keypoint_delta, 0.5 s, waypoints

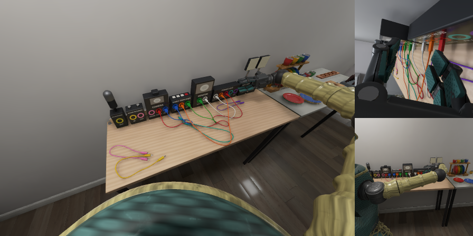R 439 427 726, -95 30 5, 30 95 -1, 56. Base. Head 5 46. Camera 1417, 0 72 70, 100 0 0

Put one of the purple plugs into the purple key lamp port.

R501443447544610582601580539
